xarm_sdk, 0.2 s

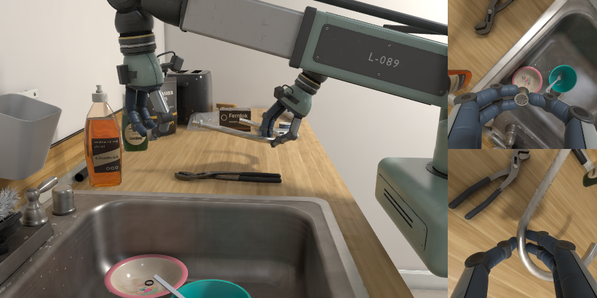R 437 479 982, 7 50 -86, 70 59 40, 9, tips 0 -14 144, 12 12 146, -12 12 146. L 115 703 1058, 11 -10 -99, -74 -67 -2, 12, tips 0 16 129, 12 -13 131, -12 -13 131. Camera -615 523 1227, 97 7 -25, 7 -100 1
right.set_servo_cartesian([436.8, 479.3, 982.4, 155.2, -18.2, 138.2])
right.set_gripper_position(61)
right.move_thumb(0.0, -14.2, 144.3)
right.move_index(11.5, 12.2, 145.8)
right.move_middle(-11.5, 11.6, 145.8)
left.set_servo_cartesian([115.4, 703.4, 1058.1, -179.1, -8.3, -47.8])
left.set_gripper_position(82)
left.move_thumb(0.0, 16.3, 129.0)
left.move_index(11.5, -13.2, 130.8)
left.move_middle(-11.5, -12.8, 131.2)

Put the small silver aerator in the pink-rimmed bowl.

right.set_servo_cartesian([428.9, 468.9, 971.6, 165.4, -12.6, 130.0])
right.set_gripper_position(0)
right.move_thumb(0.0, 17.4, 125.5)
right.move_index(11.5, -14.2, 131.5)
right.move_middle(-11.5, -14.0, 132.3)
left.set_servo_cartesian([81.9, 709.7, 1010.6, -177.6, -3.5, -68.0])
left.set_gripper_position(0)
left.move_thumb(0.0, 5.4, 123.0)
left.move_index(11.5, -4.3, 125.8)
left.move_middle(-11.5, -0.9, 124.2)
